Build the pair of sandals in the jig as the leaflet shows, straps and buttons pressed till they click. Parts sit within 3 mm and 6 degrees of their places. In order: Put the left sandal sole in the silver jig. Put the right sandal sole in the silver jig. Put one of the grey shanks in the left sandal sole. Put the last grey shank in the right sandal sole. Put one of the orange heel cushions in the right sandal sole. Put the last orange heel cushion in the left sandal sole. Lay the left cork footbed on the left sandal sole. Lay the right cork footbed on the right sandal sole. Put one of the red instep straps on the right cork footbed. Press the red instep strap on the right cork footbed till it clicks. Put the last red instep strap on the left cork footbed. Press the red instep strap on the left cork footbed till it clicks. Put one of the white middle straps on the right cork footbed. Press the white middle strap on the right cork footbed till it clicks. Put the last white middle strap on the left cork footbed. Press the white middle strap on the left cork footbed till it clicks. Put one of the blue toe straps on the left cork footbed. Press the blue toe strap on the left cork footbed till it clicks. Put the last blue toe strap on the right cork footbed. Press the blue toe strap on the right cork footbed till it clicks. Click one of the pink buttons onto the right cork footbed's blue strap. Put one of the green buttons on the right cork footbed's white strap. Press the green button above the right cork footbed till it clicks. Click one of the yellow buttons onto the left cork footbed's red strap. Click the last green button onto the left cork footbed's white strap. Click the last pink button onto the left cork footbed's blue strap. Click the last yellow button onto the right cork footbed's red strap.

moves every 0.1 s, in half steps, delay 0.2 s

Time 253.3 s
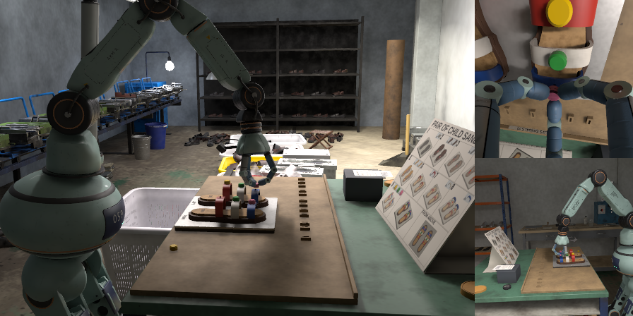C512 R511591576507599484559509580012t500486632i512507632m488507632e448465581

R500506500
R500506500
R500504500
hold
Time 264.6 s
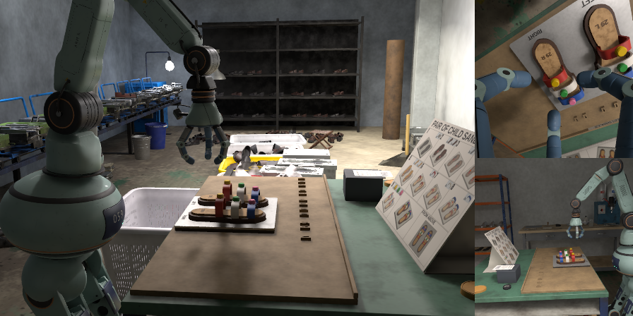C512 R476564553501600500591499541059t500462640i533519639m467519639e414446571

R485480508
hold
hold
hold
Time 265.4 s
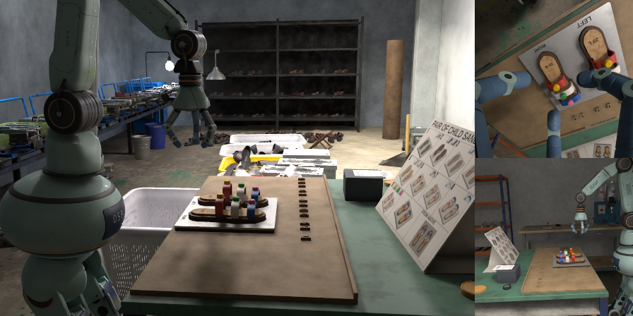C512 R469557556500600500591500541059t500462639i533519639m467519639e401443575

hold
hold
hold
hold
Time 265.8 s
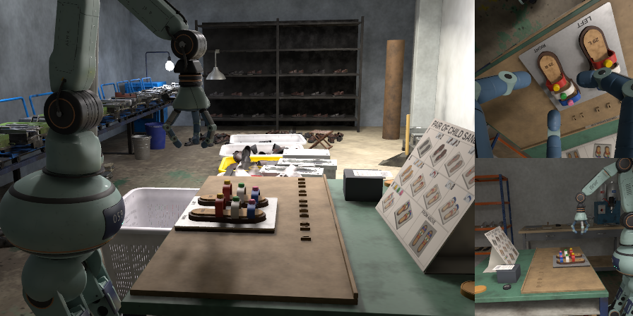C512 R469557556500600500591500541059t500462639i533519639m467519639e401443575

done
